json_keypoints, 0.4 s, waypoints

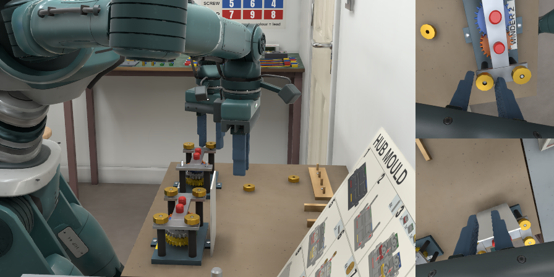R 370 -224 151, 0 0 -100, -30 -96 0, 21. L 345 133 86, 0 0 -100, -85 53 0, 33. Base. Camera 248 -1188 485, 6 96 -28, 100 -7 -1
{"right": {"points": [369.6, -223.2, 270.7, 375.9, -204.0, 150.6, 363.8, -243.1, 150.7]}, "left": {"points": [345.2, 133.1, 205.5, 323.0, 147.1, 85.5, 367.7, 119.1, 85.5]}, "base": [0.0, 0.0, 0.000]}

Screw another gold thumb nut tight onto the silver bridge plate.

{"right": {"points": [369.7, -223.5, 270.4, 375.9, -204.3, 150.3, 363.9, -243.4, 150.4]}, "left": {"points": [345.2, 133.2, 205.8, 335.7, 135.8, 85.8, 355.0, 130.7, 85.8]}, "base": [0.2, 0.0, 0.000]}
